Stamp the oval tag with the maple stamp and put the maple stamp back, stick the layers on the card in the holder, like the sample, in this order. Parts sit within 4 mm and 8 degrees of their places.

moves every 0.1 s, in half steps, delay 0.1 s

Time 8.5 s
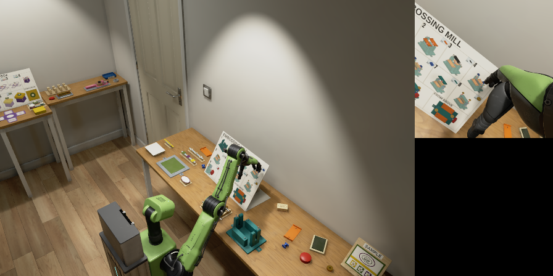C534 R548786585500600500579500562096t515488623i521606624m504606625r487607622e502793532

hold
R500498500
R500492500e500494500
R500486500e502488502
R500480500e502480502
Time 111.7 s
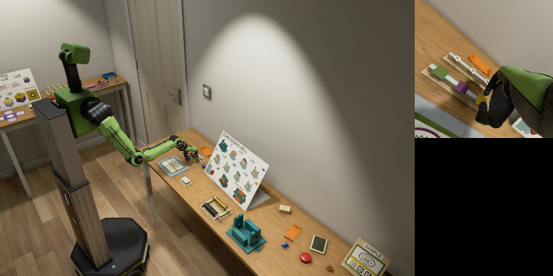C534 R467838685509599495580496560008t517530606i518561607m506544568r490541561e390786622

R490500500500500502500t500504500i500495500m500500505
R500500502t500503500i500495500
Rt500503500i501495500
Rt500503500i501495500
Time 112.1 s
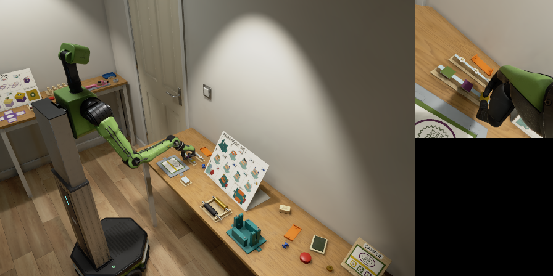C534 R464837684508600496580496560000t517534606i519556608m506543574r490540566e387787621

Rt500499500i500501500
Rt500491500i498514499
Rt499488499i497519499
Rt499489500
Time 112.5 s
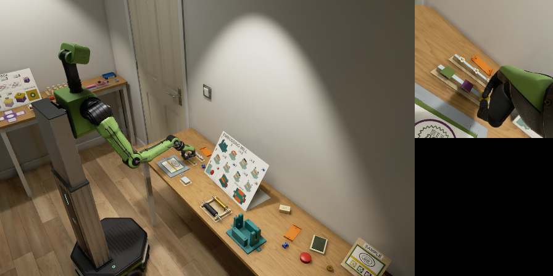C534 R464837684508600496580496560002t517533607i519557608m506544574r490540566e387787621

Rt499493500i499507500
hold
hold
hold
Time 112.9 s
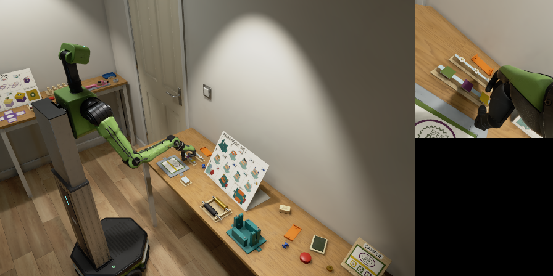C534 R464837684508600496580496560021t516522606i517572608m506544575r490540566e387787621

R500488500
R502476500
R512478500500500498500
R523492502498500498500
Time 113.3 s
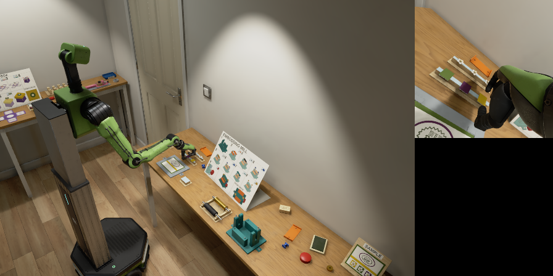C534 R464834684509600495580496560021t516522606i517572608m506544575r490540566e387787621

R527512504
R525528504
R516532501
R508530499500500500500
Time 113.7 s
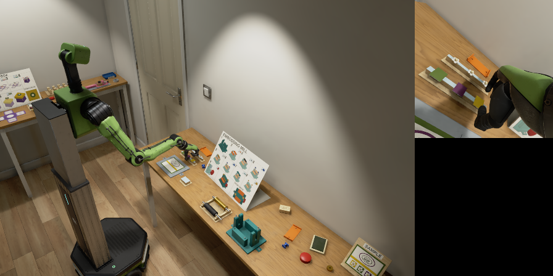C534 R469838685509599494580496560021t516522606i517572608m506544575r490540566e391785623

R502524500
R500520500
hold
R500504500
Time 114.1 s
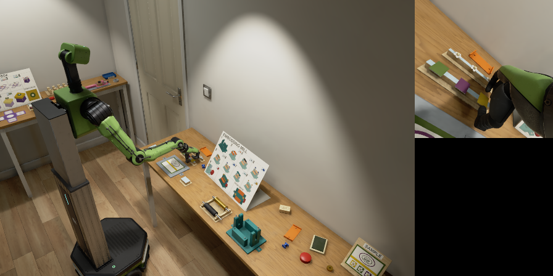C534 R470843685509599494580496560021t516522606i517572608m506544575r490540566e392785624

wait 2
Rt501504500i501496500
Rt501505500i501495500
Ri501495500
Ri500495500
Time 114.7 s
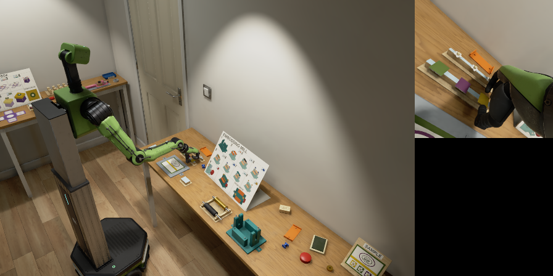C534 R470843685509599494580496560016t517525606i517569608m506544575r490540566e392785624

Rt500501500i500495500
Rt500502500i500495500
Rt500503500i500495500
Rt500500499i500499500
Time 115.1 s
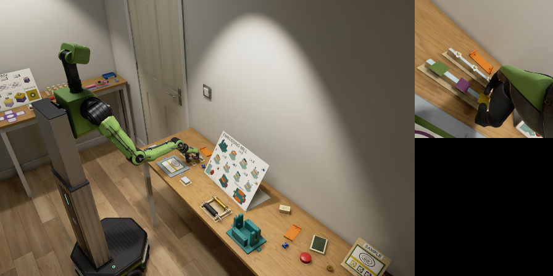C534 R470843685509599494580496560011t517527607i518563608m506544574r490540566e392785624

Rt500502499i500498499m500500498r500500499
Rm500500497r500500497
Rm500500497
Rt500501499m500500497r500500497
Rm500500497r500501498
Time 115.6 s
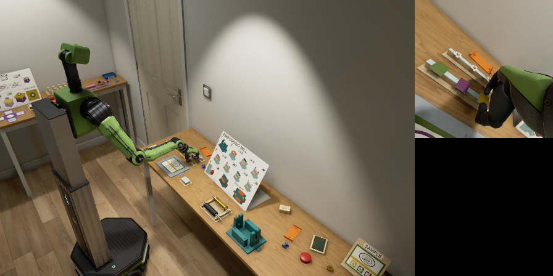C534 R470843685509599494580496560011t517528607i518564608m506544572r490540563e392785624

Rr500501498
hold
R500500500
R500492500
R498482500
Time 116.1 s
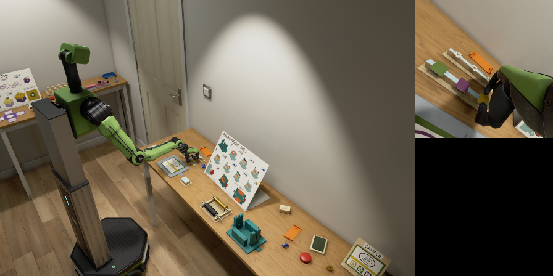C534 R470843685509599494580496560010t517528606i518564608m506544569r490541561e392785624

R488472500t500502500i500497499m500500499
R473472496502500500500
R461484496502500502500t500504501i500496501m500500506r500499505
R473496498t500505501i500496501
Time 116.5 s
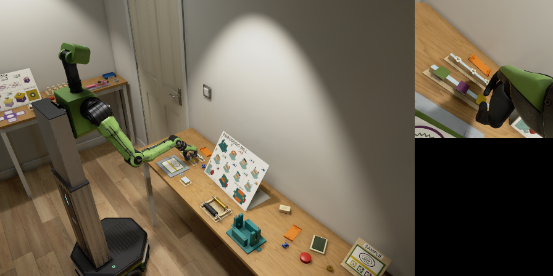C534 R466838684509599495580496560006t517530606i518560607m507543568r490541561e390786622

Rt500504500i500496500
R500502502500500500500t501504500i501495500
Ri501495500
R498500500t500503500i500495500
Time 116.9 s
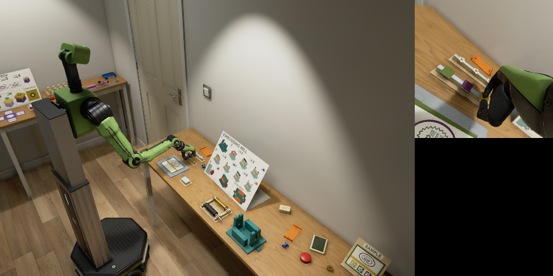C534 R464838684508600496580496560000t518535607i519555608m507543574r490540566e387787621

Rt500503499i500497499
Rt500500499i500503500
Rt500491501i498514499
Rt499486500i498520500
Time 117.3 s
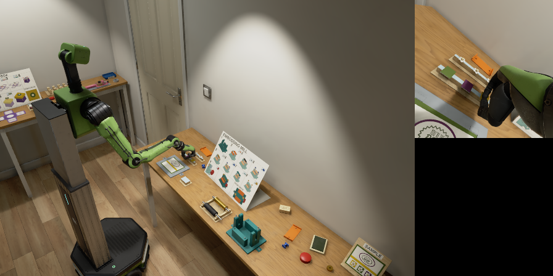C534 R464838684508600496580496560000t518537606i519554608m507544574r490540566e387787621

Rt499488500
R500500500t499492500i499508500
hold
Rt500498500
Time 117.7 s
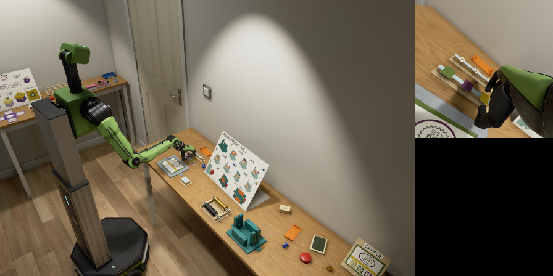C534 R464838684508600496580496560020t517523607i517572608m507544574r490540566e387787621

hold
hold
R500486500
R502476500
R512480502
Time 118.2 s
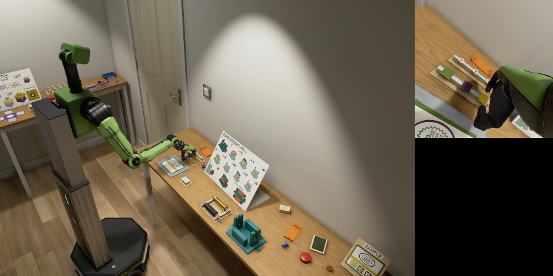C534 R464836684508600495580496560021t517522606i517572608m507544574r490540566e387787621

R523492502498500498500
R527512504
R525528502
R516532501
